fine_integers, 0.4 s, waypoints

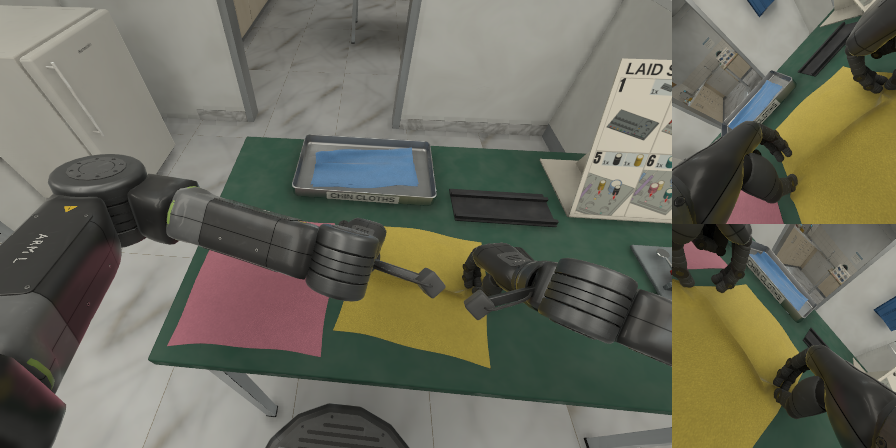R 370 -215 15, 5 -5 -100, 97 22 4, 0, tips 17 41 123, 25 55 125, 8 55 125, -10 43 56, -22 42 51. L 384 -16 36, 7 2 -100, -97 23 -6, 25, tips 15 -27 124, 24 -67 125, 6 -68 126, -10 -40 66, -22 -40 59. Base. Head 6 49. Camera 92 6 517, 62 7 -78, 10 -100 -1
37012,-21482,1460,19118,24005,-109,0,1659,4123,12286,2492,5543,12485,787,5514,12493,-1011,4277,5587,-2200,4210,5100,38406,-1571,3567,-19159,24083,-428,2549,1518,-2668,12434,2360,-6683,12548,601,-6752,12550,-1011,-4031,6606,-2171,-3957,5920,0,0,0,983,8501

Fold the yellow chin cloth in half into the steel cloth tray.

36870,-21478,1247,19122,24047,-171,0,1972,7124,10686,2045,3961,11780,491,3930,11655,-1063,4228,5639,-2144,4149,5134,38254,-1871,2699,-19158,24086,-423,2536,1515,-2643,12460,2357,-6639,12575,603,-6769,12493,-1012,-4035,6623,-2151,-3958,5922,9,-3,-1,1006,8489
